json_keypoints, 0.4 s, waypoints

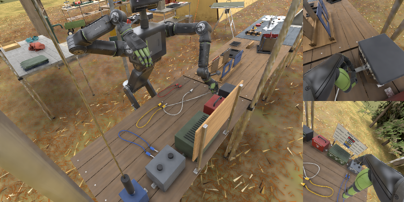R 343 -337 468, 0 0 -100, 100 0 0, 96, tips 15 -12 123, 21 106 124, 4 106 125, -13 107 122, -28 104 102. L 558 149 37, 43 -23 -87, 0 -97 26, 0, tips 17 -39 106, 19 -55 109, 7 -45 63, -10 -43 56, -22 -42 51. Base. Camera 924 -809 827, -58 49 -65, 71 69 -11
{"right": {"points": [343.4, -336.9, 588.5, 285.3, -336.7, 468.5, 401.3, -336.7, 468.4], "thumb": [14.9, -12.0, 123.1], "index": [21.1, 105.7, 124.2], "middle": [3.9, 106.3, 125.3], "ring": [-12.6, 106.7, 121.6], "little": [-28.2, 104.4, 102.2]}, "left": {"points": [506.5, 177.3, 141.9, 558.3, 139.7, 39.8, 558.3, 159.0, 34.7], "thumb": [17.5, -39.0, 106.3], "index": [18.8, -55.4, 108.7], "middle": [6.5, -44.7, 62.6], "ring": [-10.4, -42.9, 55.9], "little": [-21.8, -41.5, 51.0]}, "base": [0.0, 0.0, 0.000]}

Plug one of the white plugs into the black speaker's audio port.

{"right": {"points": [344.1, -337.4, 588.1, 285.9, -337.2, 468.2, 401.9, -337.2, 468.0]}, "left": {"points": [513.1, 174.3, 146.6, 571.6, 137.0, 48.2, 571.8, 156.3, 43.0], "thumb": [18.8, -48.9, 100.1], "index": [21.1, -42.2, 101.0], "middle": [6.5, -44.4, 63.3], "ring": [-10.6, -43.0, 55.8], "little": [-21.3, -41.3, 51.3]}, "base": [-0.1, 0.0, 0.000]}
